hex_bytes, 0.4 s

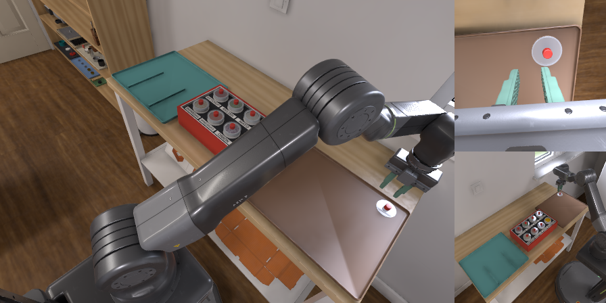R 518 593 380, -1 100 0, 70 1 -72, 30. Base. Camera 689, 5 77 64, 100 -7 0

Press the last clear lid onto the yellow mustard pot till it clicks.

84C96B946800800800B96800800800
